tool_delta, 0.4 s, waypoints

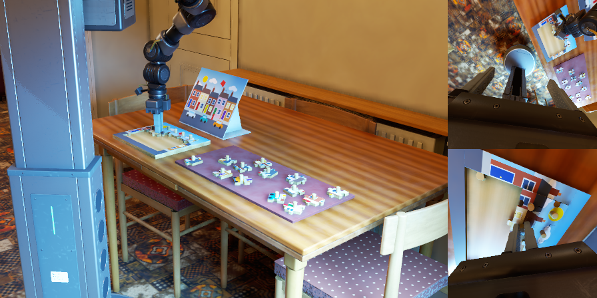R -236 614 1888, 0 100 0, 30 0 95, 10. L -441 163 1730, 0 100 0, 100 0 -5, 110. Base. Camera 1420, 0 34 94, 100 -1 0

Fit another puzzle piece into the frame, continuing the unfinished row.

R500500500500500500512 L500500500 B500500500
